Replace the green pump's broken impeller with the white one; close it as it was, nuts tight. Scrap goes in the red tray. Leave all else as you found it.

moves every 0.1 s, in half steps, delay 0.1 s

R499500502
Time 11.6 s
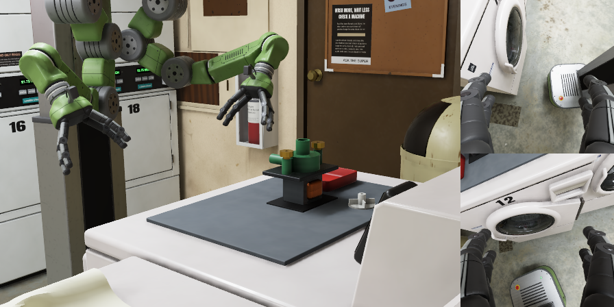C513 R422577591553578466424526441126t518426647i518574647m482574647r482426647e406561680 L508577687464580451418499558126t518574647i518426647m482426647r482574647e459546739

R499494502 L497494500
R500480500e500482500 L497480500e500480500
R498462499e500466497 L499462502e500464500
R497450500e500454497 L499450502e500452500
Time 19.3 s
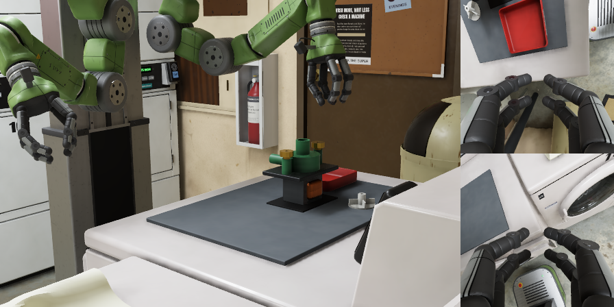C513 R418562531544578455413526459020t518482647i518517646m482518646r482482646e421546620 L560552616514597480446525581016t518516647i518484647m482484647r482516647e494530662

L526492509506502485500
L511496505503500492500
hold
hold
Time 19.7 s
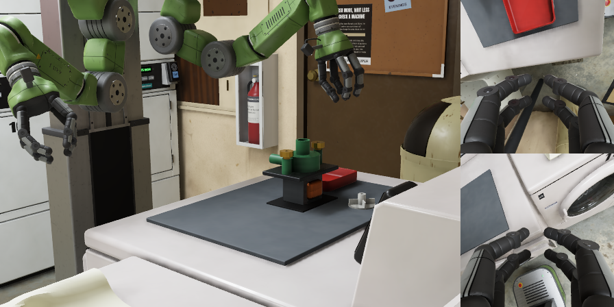C513 R418562531544578455413526459020t518482647i518517646m482518646r482482646e421546620 L567550618526595484450527582016t518516647i518484647m482484647r482516647e495531661

hold
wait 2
L496498502
hold
hold
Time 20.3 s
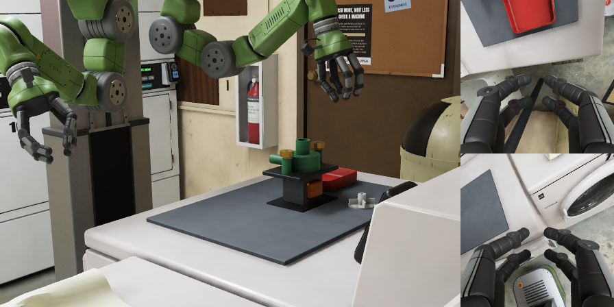C513 R418562531544578455413526459020t518482647i518517646m482518646r482482646e421546620 L567550618526595484450527582016t518516647i518484647m482484647r482516647e494531661

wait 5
R523498506498494506500
R551494512498486513500
R579492517498476520500
R499498502500500500500
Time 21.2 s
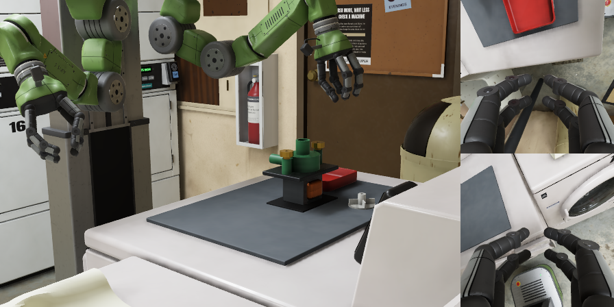C513 R423561532542580457413522455020t518482647i518517646m482518646r482482646e419546623 L567550618526595484450527582016t518516647i518484647m482484647r482516647e494531661

hold
hold
hold
hold
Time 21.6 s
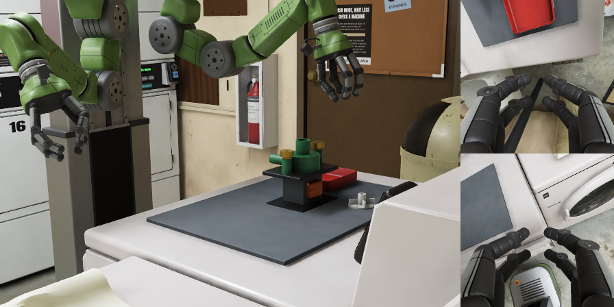C513 R423561532542580457413522455020t518482647i518518646m482518646r482482646e419546624 L567550618526595484450527582016t518516647i518484647m482484647r482516647e494531662

R500500497499498502500
R511496481500492507500
R528490458499484514500
R546482432496474522500
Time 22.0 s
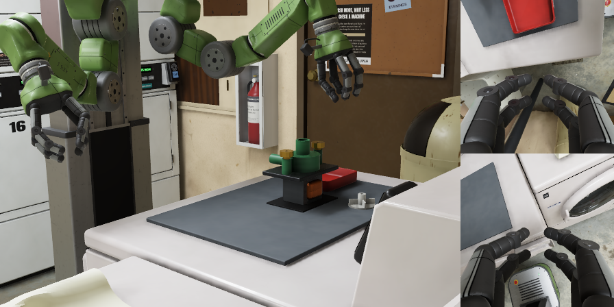C513 R424561530542580458414520453020t518482647i518518646m482518646r482482646e417546622 L567550618526595484450527582016t518516647i518484647m482484647r482516647e494531661

R561480418497466528500e463508384
R576478419498462530500e486498369
R586476429498458530500
R598476450499456529500
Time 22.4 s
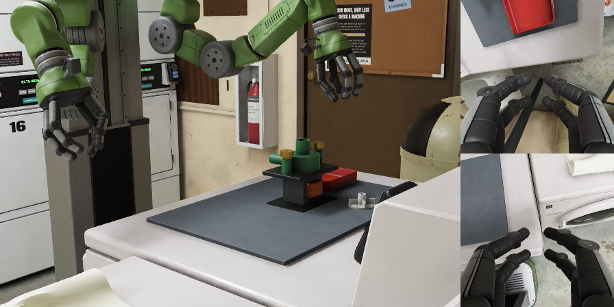C513 R436558515534587465425504434020t518482647i518518646m482518646r482482646e410547600 L566550618526595484450527582016t518516647i518484647m482484647r482516647e494531662

R608480474500456527500
R610482501500460524500
R608486524501462523500
R603492542502468518500
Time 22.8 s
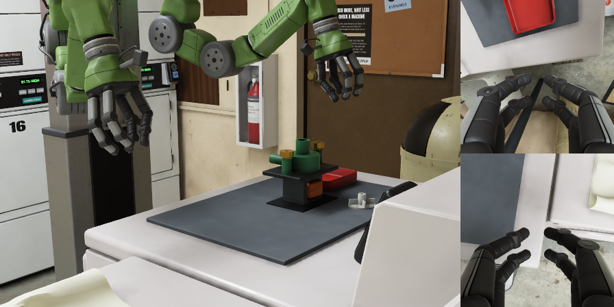C513 R458554508525593475449491415020t518482647i518518646m482518646r482482646e417540582 L567550618526595484450527582016t518516647i518484647m482484647r482516647e494531662

R599494551502472514500
R597496557503474512500
R595496559505474511500
R594496561505474511500
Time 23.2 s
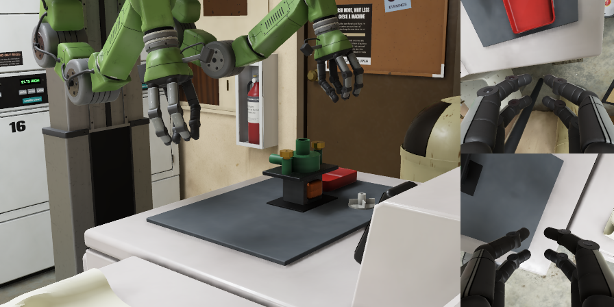C513 R479553518518597481470487406020t518482647i518518646m482518646r482482646e426535580 L566550618526595484450527582016t518516647i518484647m482484647r482516647e494531662

R594496561505474511500
R597496560506472509500
R597496560506472509500
R594496561506474509500
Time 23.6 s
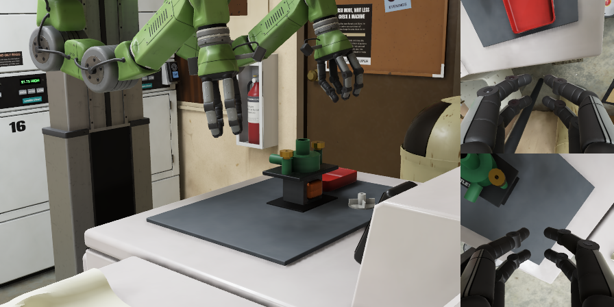C513 R499553531512598487489488401020t518482647i518518646m482518646r482482646e437528579 L567550618526595484450527582016t518516647i518484647m482484647r482516647e494531662

R594496561506474509500
R595496559507474507500
R595496559509474509500
R594496558510474507500
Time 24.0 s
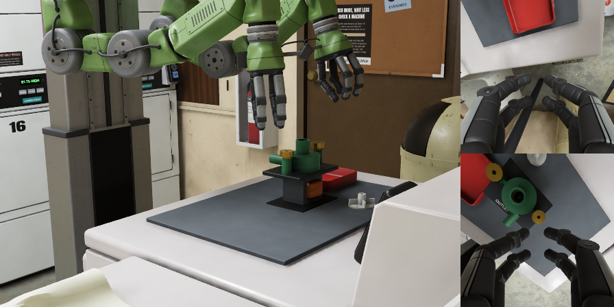C513 R519552544506600493509492401020t518482647i518518646m482518646r482482646e452520579 L567550618526595484450527582016t518516647i518484647m482484647r482516647e494531662

R589496554508474506500
R573496546506480505500
R553496533504486501500
R525496516503492500500
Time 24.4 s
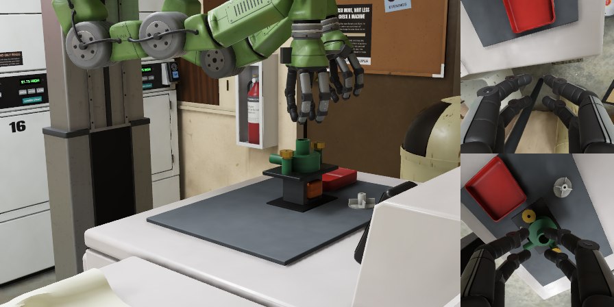C513 R538552555500600499526499404020t518482647i518518646m482518646r482482646e467511580 L567550618526595484450527582016t518516647i518484647m482484647r482516647e494531662

R505498504
hold
hold
hold
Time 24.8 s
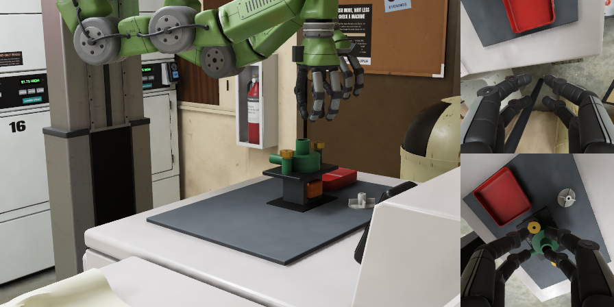C513 R541552558499600500530500405020t518482647i518518646m482518646r482482646e470510580 L567550618526595484450527582016t518516647i518484647m482484647r482516647e494531662

hold
hold
R496500499
Re494490501
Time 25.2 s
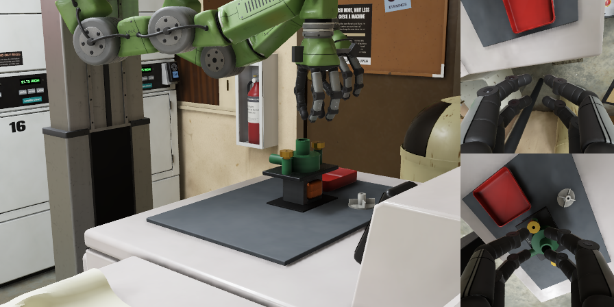C513 R541552557500600500530500405020t518482647i518518646m482518646r482482646e470510580 L567550618526595484450527582016t518516647i518484647m482484647r482516647e494531662

Re496488499 Le501502498
hold
hold
R500518507
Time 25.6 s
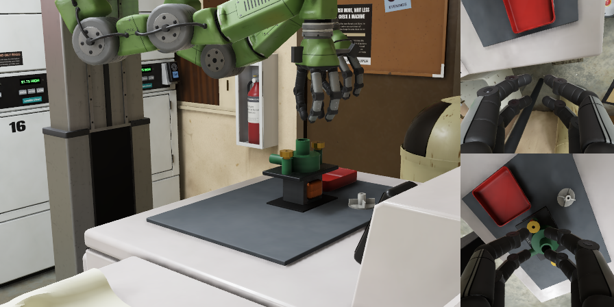C513 R541552557500600500530500405020t518482647i518518646m482518646r482482646e470508580 L567550618526595484450527582016t518516647i518484647m482484647r482516647e494531662

R501536513
R502550514
R500550510
R498546506
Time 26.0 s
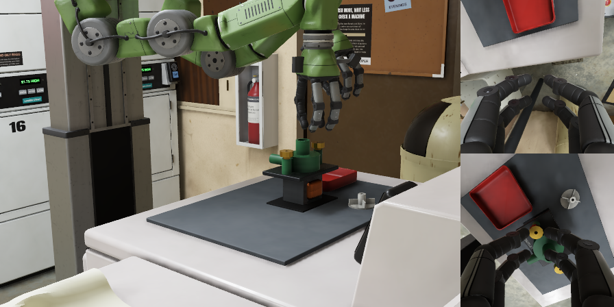C513 R542558559500600500530500405020t518482647i518518646m482518646r482482646e470512581 L567550618526595484450527582016t518516647i518484647m482484647r482516647e494531662

R496538502
R497520500
R497506500
hold
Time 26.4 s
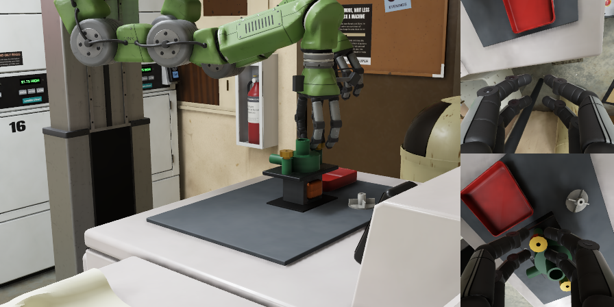C513 R542566560499600500530500405020t518482647i518518646m482518646r482482646e469517582 L567550618526595484450527582016t518516647i518484647m482484647r482516647e494531662

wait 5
Rt500506500i500496500m500495500r500505500
hold
Rt500506500i500496500
Rt500506500i500496500m500495500r500505500
